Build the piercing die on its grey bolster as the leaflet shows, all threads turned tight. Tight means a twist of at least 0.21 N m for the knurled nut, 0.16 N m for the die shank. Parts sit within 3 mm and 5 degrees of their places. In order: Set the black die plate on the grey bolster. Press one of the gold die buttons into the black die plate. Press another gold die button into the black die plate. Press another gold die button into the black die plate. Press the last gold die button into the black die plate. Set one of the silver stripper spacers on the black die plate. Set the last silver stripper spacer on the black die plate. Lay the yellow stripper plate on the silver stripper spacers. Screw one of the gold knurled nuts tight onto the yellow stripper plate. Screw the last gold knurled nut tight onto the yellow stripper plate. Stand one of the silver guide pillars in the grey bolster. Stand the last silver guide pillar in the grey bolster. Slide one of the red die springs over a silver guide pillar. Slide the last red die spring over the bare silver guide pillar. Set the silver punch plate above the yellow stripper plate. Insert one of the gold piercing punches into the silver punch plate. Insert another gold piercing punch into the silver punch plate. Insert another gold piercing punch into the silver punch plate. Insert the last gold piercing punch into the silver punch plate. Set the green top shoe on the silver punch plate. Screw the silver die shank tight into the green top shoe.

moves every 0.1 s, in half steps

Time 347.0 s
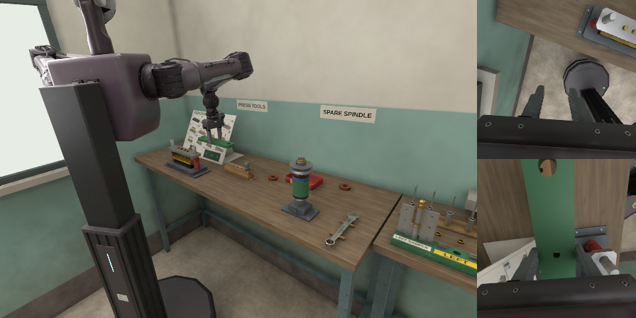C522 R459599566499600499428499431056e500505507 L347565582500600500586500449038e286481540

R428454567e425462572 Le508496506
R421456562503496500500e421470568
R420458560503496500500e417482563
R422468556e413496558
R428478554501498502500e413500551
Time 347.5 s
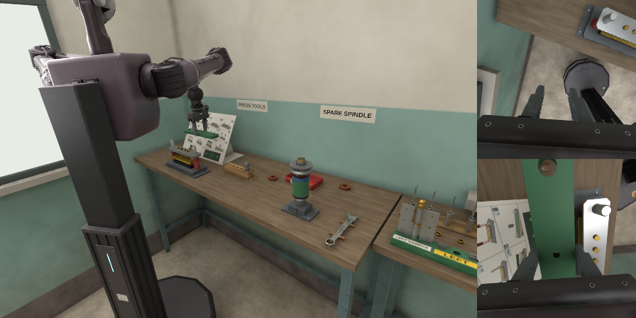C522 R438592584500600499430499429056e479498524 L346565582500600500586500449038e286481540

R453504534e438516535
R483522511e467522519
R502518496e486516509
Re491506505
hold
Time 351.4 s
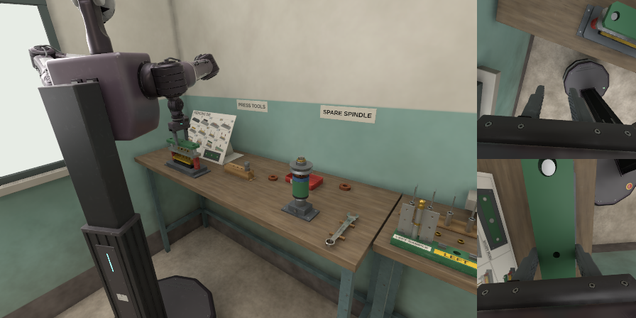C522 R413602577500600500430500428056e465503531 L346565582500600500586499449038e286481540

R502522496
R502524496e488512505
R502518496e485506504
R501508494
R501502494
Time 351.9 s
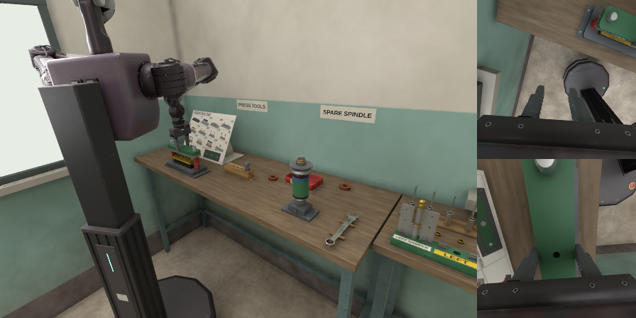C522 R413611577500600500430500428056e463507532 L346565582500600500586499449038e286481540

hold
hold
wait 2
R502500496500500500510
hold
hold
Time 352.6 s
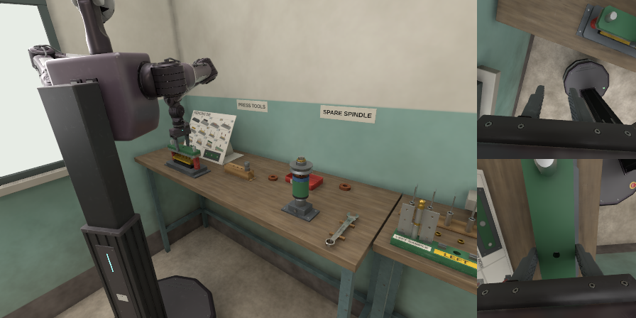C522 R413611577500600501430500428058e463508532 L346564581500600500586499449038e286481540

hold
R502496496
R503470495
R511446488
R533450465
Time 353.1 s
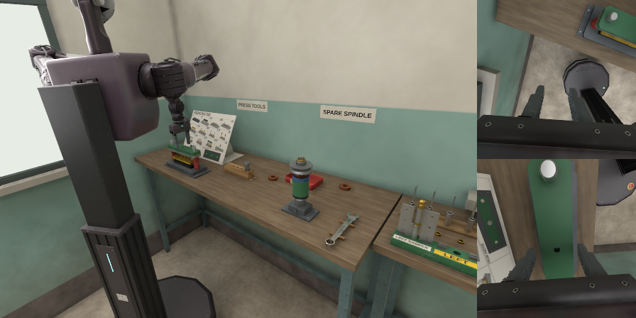C522 R414604575500600501430500428066e465504531 L346565582501600500586499449038e286481540

R556468439500500500479
R571486426
R577500424e578486454
R576504425
R574504426
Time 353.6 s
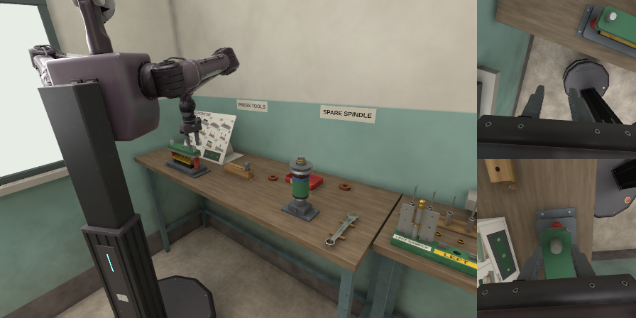C522 R434602556500600501430500428045e487500519 L346565581500600500586499449038e286481540

R578504431
R583504434
R588504440499502498500e560496428
R592504445e555496421
R594504454e549502418
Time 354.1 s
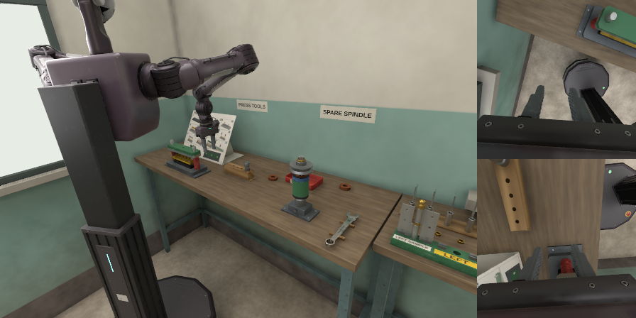C522 R458603540500600501430501429045e505499499 L346565581500600500586499449038e286481540

R596504460e544516415
R599504466e537524415
R600504470
R601504474
R600504477
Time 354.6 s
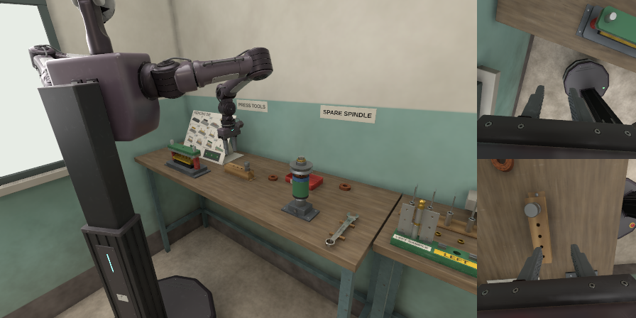C522 R486605532500600500430500429045e515504474 L347564581500600500586500449038e286481540

R597512480
R588522482
R557536487
R522540492e501520507
R503526497
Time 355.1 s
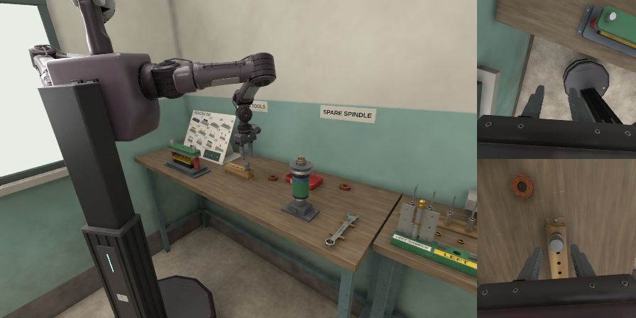C522 R502613529500600500430500429045e517508465 L347564581500600500586500449038e286481540

hold
R497498500
hold
hold
hold
R497498500
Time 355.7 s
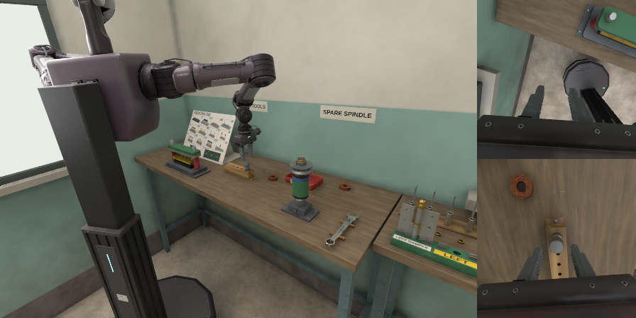C522 R502613529500600500430500429045e517509465 L347564581500600500586500449038e286481540

R495500504
hold
hold
hold
R499518496
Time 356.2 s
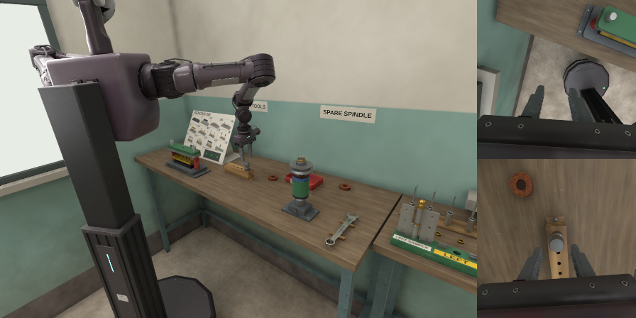C522 R501614530500600500430501429045e517509466 L347564581500600500586500449038e286481540

R502536496
R502540496498500501500
R499534498e496518517
R499520498
hold
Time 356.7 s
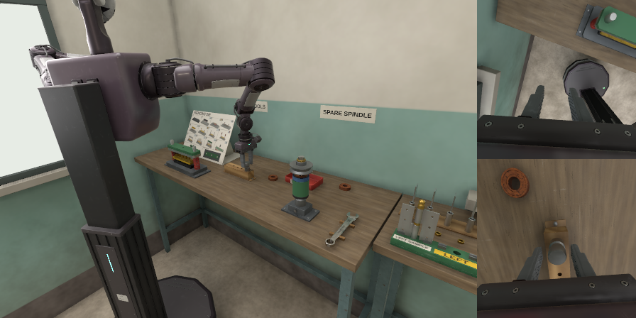C522 R502623530500600499430499429045e516512469 L347564581500600500586500449038e286481540

hold
R497496497502500499460
R497498497500500500460
R499498498500500500460
hold
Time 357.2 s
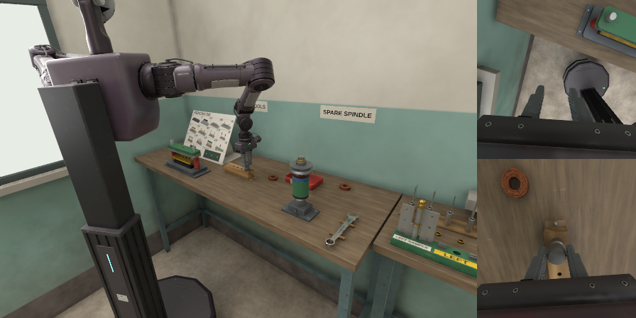C522 R502623530500600500430500429028e516512469 L347564581500600500586500449038e286481540

R499498498500500500469
hold
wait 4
R497466500
R493436501500496500500
R473430512500484500500
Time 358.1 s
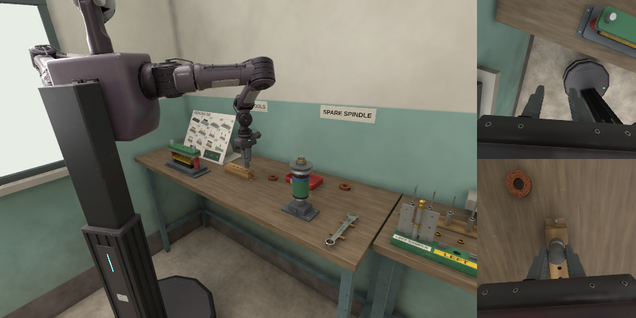C522 R501616530500600500431500428027e517511467 L347564581500600500586500449038e286481540

R451440522500472500500
R439454532500466500500
R435470535500464500500
R435476535500462500500
R439474532500462500500e486486558
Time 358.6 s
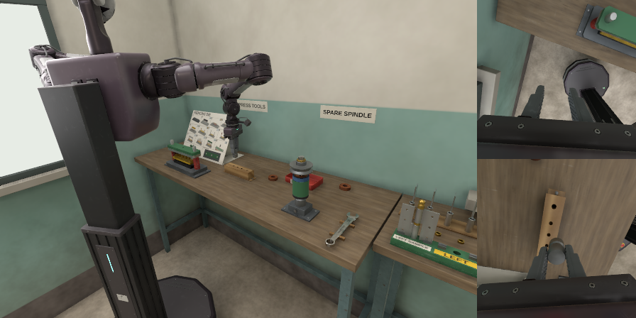C522 R488606537500600500453500412027e515508477 L347564581500600500586500449038e286481540

R437472531500462500500e481484562
R434474531501464502500e478482562
R436476532501464502500
R437474534500462500500
R437476531500462500500
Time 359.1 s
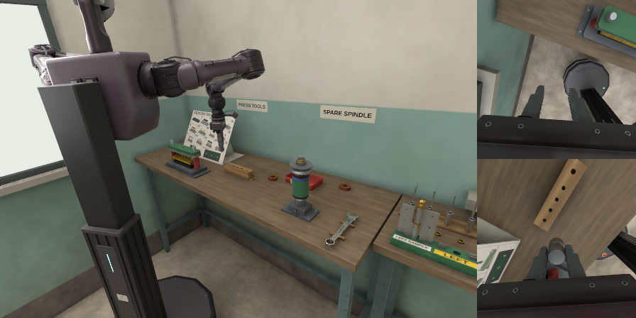C522 R469599548500600499491499400027e509504492 L346564581500600500586500449038e286481540

R437474531501464502500e465476558
R439474532501464502500e457462558
R439474532502462499500
R437474531502462499500
R437474531500464500500
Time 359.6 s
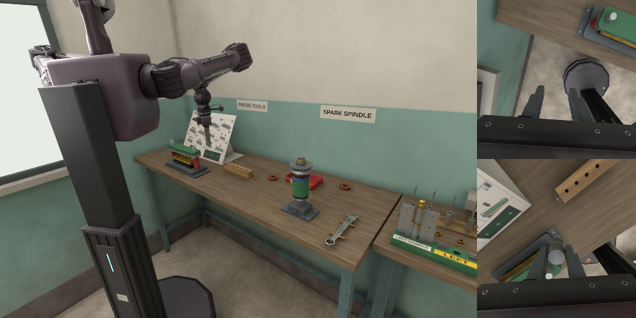C522 R451592557500600500526500404027e499497507 L346564581500600500586500449038e286481540

R439474532501464502500
R439474532501462502500
R440476531500462500500
R439474532500464500500e442480543
R437474531501464502500e438474538
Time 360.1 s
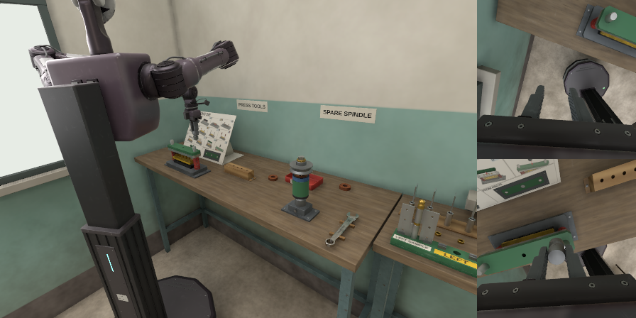C522 R434586566500600499558499419027e485492519 L346564581500600500586500449038e286481540

R439474530501464502500e433464532
R439476530501464502500e430468529
R440480531501462502500
R446506529500464500500
R453534525500470500500
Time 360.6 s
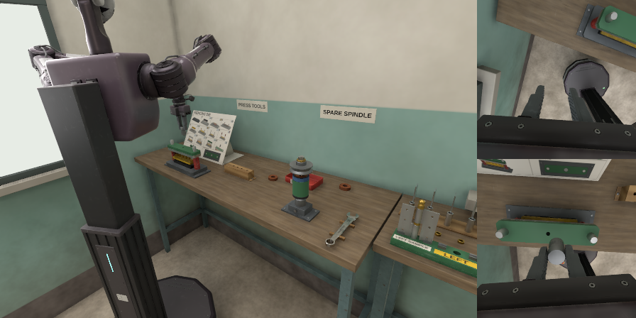C522 R417582575500600499583500444027e467487526 L346564581500600500586499449038e286481540

R470552514501482502500
R490550503e487540516
R502530496
hold
hold
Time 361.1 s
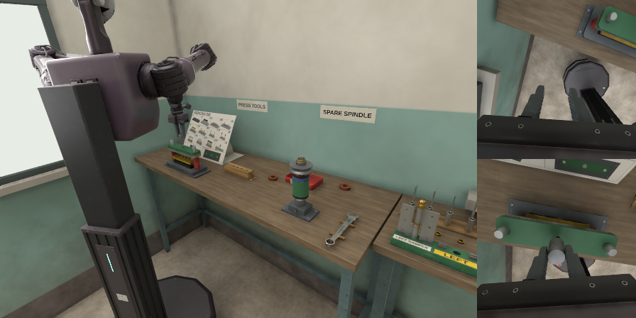C522 R413593577499600500587501451027e463493530 L346565582500600500586500449038e286481540

hold
hold
hold
hold
R505498496
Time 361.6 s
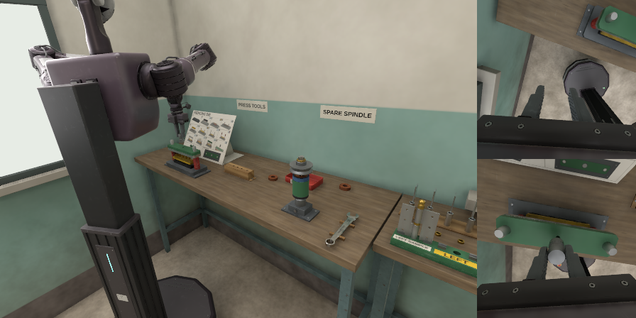C522 R413592577499600500587501451027e463493530 L346565582501600500586499449038e286481540

hold
hold
hold
hold
R502500496
R502506496499500498500
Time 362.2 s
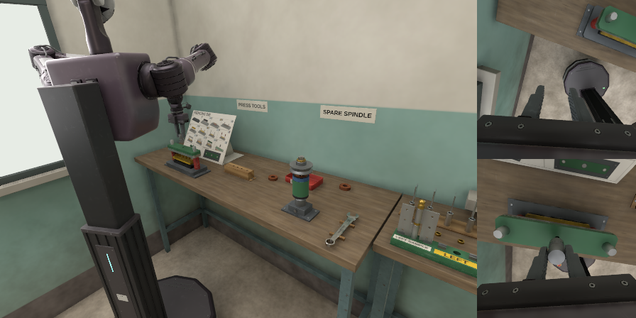C522 R413593577499600499587500450027e463493530 L346565581500600500586499449038e286481540

R502508496
R501508494
R502508496
R502508496
R502508496
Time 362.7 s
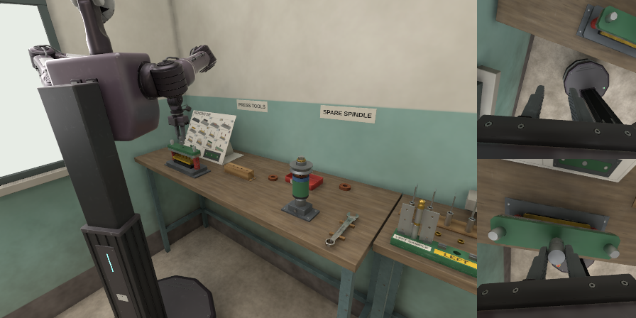C522 R413596577500600499587500451027e463495530 L346565581500600500586499449038e286481540

R502508496
R500510497
R500510497
R500508497
R500508497
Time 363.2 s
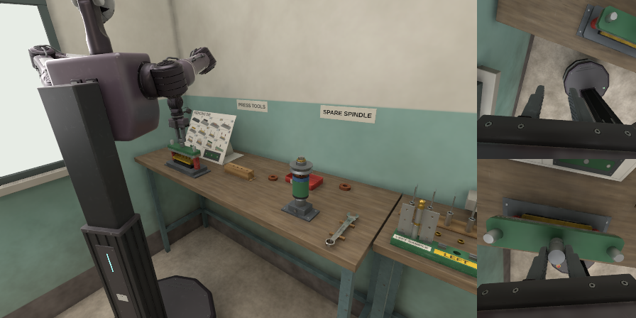C522 R413599577500600499587499450027e462497531 L346565581500600500586499449038e286481540

R502506496
hold
R500498497
hold
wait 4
R500498497499542498500
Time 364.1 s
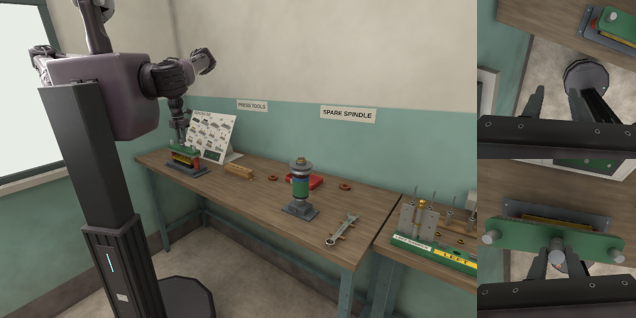C522 R413600577500600499585500447027e462497531 L346565581500600500586499449038e286481540

R500498497499584498500
R500498497499600498500
R500498497499602498500
R500498497499602498500e494508502
R500498497497602497500e490498503
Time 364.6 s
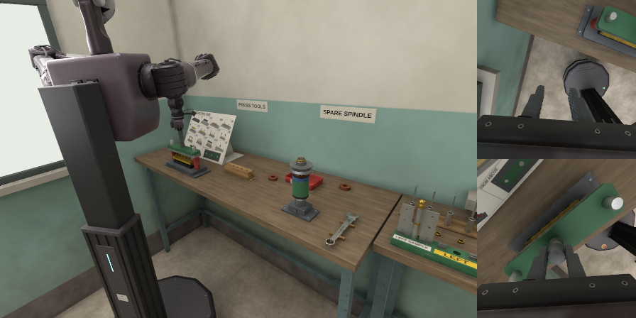C522 R413600577499600499508499400027e465503531 L346565581500600500586499449038e286481540

R499498498497602497500e490498503
R499498498497602500500e494502502
R499498498497602500500e494502502
R499498498497602500500e494502502
R499498498497602500500e494502502
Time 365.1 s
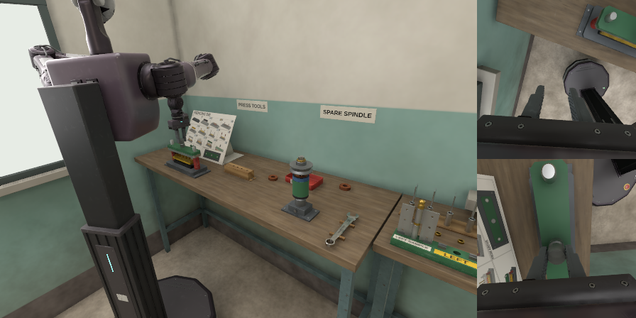C522 R413600577500600499423499436027e464503531 L346564581500600500586499449038e286481540

R500498500498602501500e494506502
R500498500498602501500e498508501
R500498500500596500510
R500498500500568500508
R500498500498536501500
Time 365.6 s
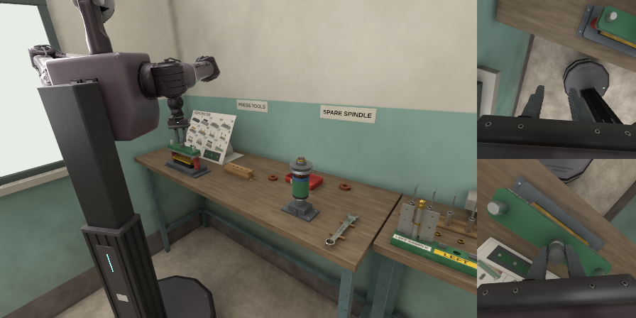C522 R413600577499600499400499508027e465506531 L346565581500600500586499449038e286481540

R500500500500508500500
R500500500501484502500
R503500497500444500500e491484502
R505498496500410500500
R502496496500394503500e486470501
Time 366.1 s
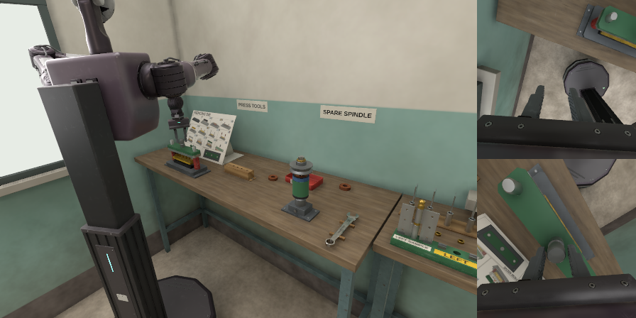C522 R412600577499600499408499462035e464503531 L346565581500600500586499449038e286481540

R502498496500392503500
R502498496501392502500
R502500496501392502500e476470502
R502498499501392502500
R500498497501390502500
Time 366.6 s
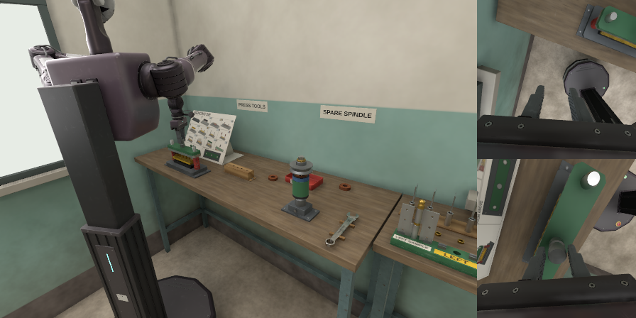C522 R413600577499600498485498401035e460494531 L346565581500600500586499449038e286481540

R502498496501390502500
R502498496503392500500
R503498497501392502500
R503498497501392502500e490494500
R500498497501392502500e504510502
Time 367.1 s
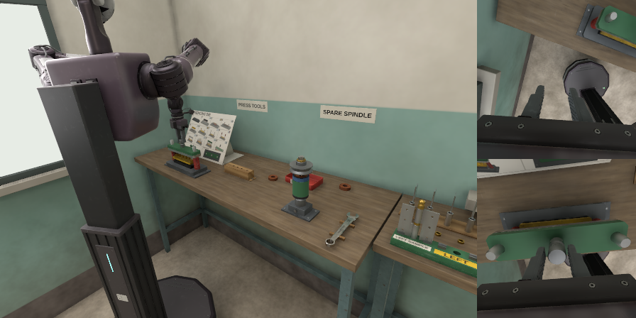C522 R413600577500600499577499436035e456488530 L346565581501600500586499449038e286481540

R503500497501392502500e503512503
R502500499501392502500e493498501
R500498497501392502500e491500502
R499498496501390502500e500508503
R502498496501392502500e501506502
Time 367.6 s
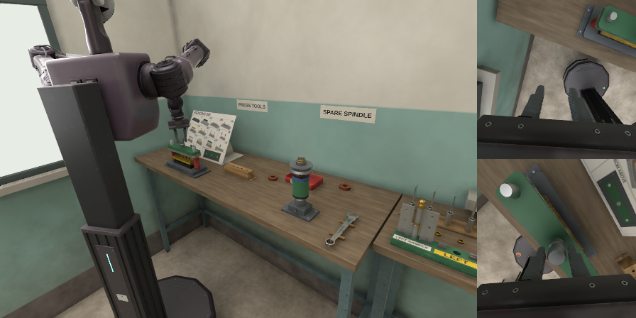C522 R413600577500600499594501533035e457489530 L346564581501600500586499449038e286481540

R503498497501392502500e498504501
R503498497501390502500e497506503
R500498497501390502500e497504503
R500498497501392502500e497504503
R500500497501392502500e496502501
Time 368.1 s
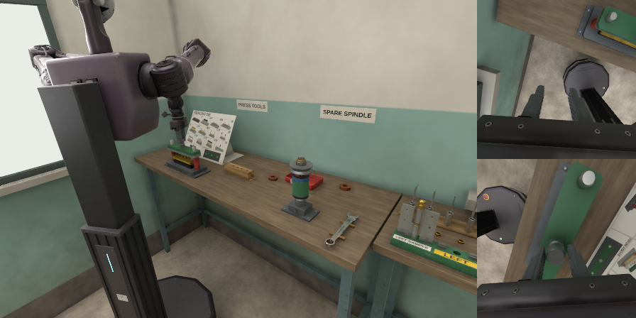C522 R413600577499600499520501598035e457489530 L346565581500600500586499449038e286481540

R500500497501392502500e496502501
R502498496501390502500e497506503
R502498496501396502480
R502498496500430500500
R501498494500466500500
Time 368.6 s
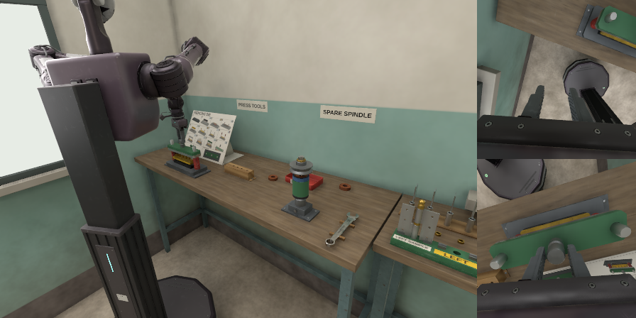C522 R412600577499600499441500581035e456487530 L346565581500600500586499449038e286481540

R500498497500486500500
hold
R503498497
R502498499
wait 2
R502498499500546500500
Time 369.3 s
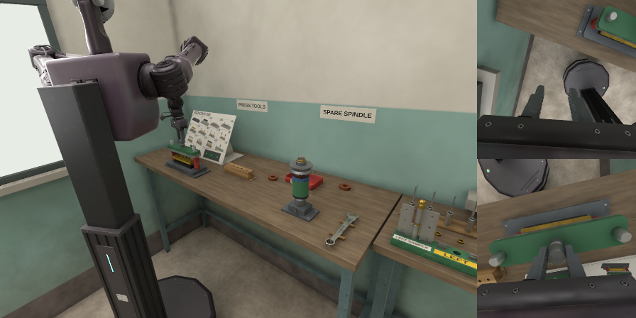C522 R412600577499600499438500578027e455487530 L346565581500600500586499449038e286481540

R502498499502592499500
R502498499502606499500
R502498499500606500500
R503498497499606498500
R502498496499608498500
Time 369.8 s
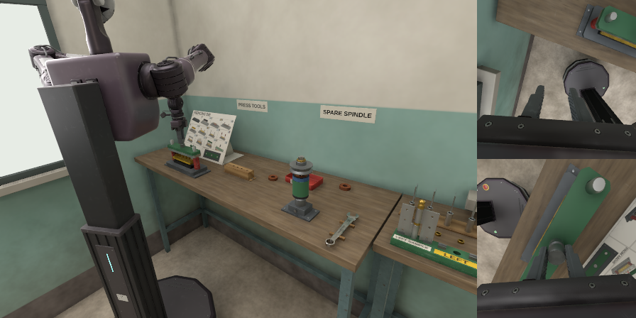C522 R412600577499600500527500596027e461495531 L346565581500600500586499449038e286481540

R502498496499608498500
R502498496499606498500
R502498496499606498500
R502498496497606500500
R501498494497606500500e493514504
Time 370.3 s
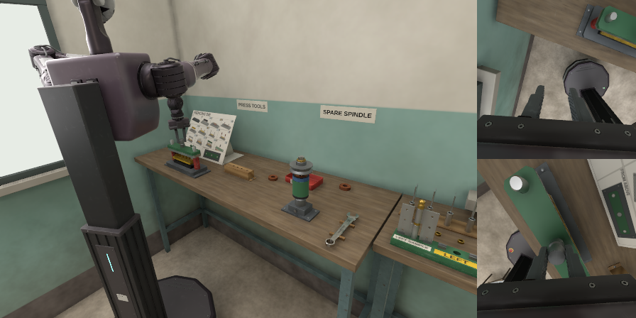C522 R413600577500600500596500528027e465503531 L346565581500600500586499449038e286481540

R501498494497608500500e490500503
R501498494497608500500e490500503
R501498494497606500500e490500503
R499498496497606500500e490504503
R499498496497608500500e490502503
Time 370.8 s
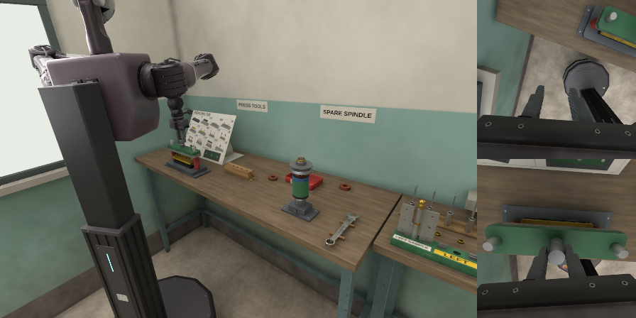C522 R413600577500600500575500434027e465503531 L346565581500600500586499449038e286481540

R499498496497606500500e493506504
R499498496497606500500e494502502
R499498496497608500500e490502503
R497498497497608500500e494502502
R497498497496608501500e490500503
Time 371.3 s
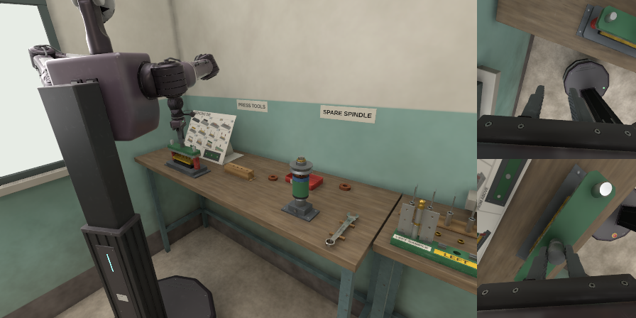C522 R413600577500600500483500401027e465503531 L346564581500600500586499449038e286481540

R497498497496606501500
R497498497497606500500e494504502
R497498497498608501500e496498501
R499498498498606501500e496500501
R499498498498600501510
